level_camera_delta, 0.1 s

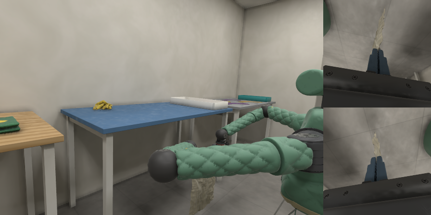R 461 589 1336, -7 99 -7, 69 0 -72, 2. L 240 589 1124, 25 94 24, -69 0 72, 2. Base. Camera 1040, 1 14 99, 100 -4 0

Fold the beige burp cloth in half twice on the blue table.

R500500500500500500498 L500500500500500500498 B500500500
